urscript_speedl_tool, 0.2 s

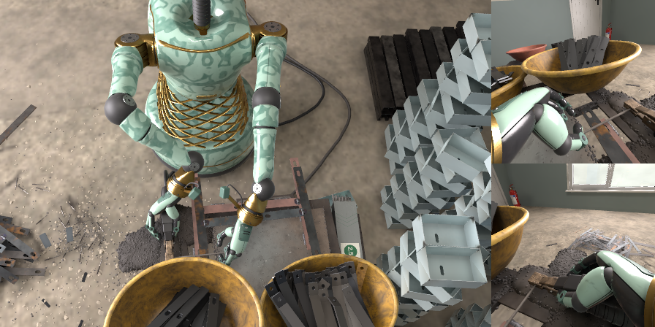R -132 1158 431, 18 73 -66, -98 12 -13, 25, tips 17 21 103, 18 57 105, 3 61 105. L 2 1146 384, -58 81 -7, -13 0 99, 9, tips 14 -24 90, 15 -54 92, 5 -37 62. Camera 1184, 5 87 48, 100 -6 0

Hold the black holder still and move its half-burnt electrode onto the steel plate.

speedl(in_tool([0.000, 0.001, 0.000, 0.00, 0.00, 0.00]), a=5) # right
rq_move(115) # right
set_thumb([-0.005, -0.022, 0.003]) # right
set_index([-0.002, 0.012, -0.001]) # right
set_middle([0.000, 0.000, 0.000]) # right
speedl(in_tool([0.001, 0.000, 0.000, 0.00, 0.00, 0.00]), a=5) # left
rq_move(228) # left
set_thumb([0.000, 0.000, 0.000]) # left
set_index([0.000, 0.000, 0.000]) # left
set_middle([0.000, 0.000, 0.000]) # left
